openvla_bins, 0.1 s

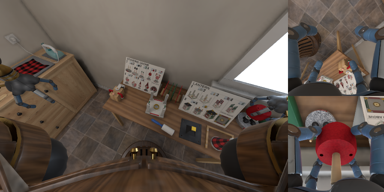R 855 114 707, 3 49 87, -35 -81 47, 103, tips 0 -62 178, 62 0 179, 0 61 179, -60 1 178. L -648 4 624, 0 54 84, -89 -38 24, 130, tips 0 75 179, 74 0 179, 0 -74 179, -75 0 179. Base. Head 0 57. Camera 869, 0 -54 -84

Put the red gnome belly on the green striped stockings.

135 128 129 128 128 128 115 128 128 128 128 128 128 128 128 128 128 128 128 128 128 128 128 128 128 170 128 128 128 128 128 128 128 128 128 128 128 128 128 128 128 128 128
